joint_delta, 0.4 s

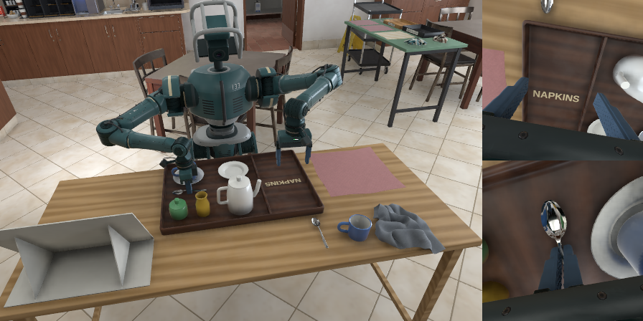R joints 77 52 -91 122 -102 84 -19, 370 -185 25, 1 1 -100, -100 2 -1, 5. L joints 117 39 -111 89 -69 87 41, 500 207 200, -1 0 -100, -8 -100 0, 93. Torso joints 353. Base. Camera 1436 -107 863, -82 11 -56, 16 99 -4

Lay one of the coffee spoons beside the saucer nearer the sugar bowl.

R495499498498494496499499 B500500500
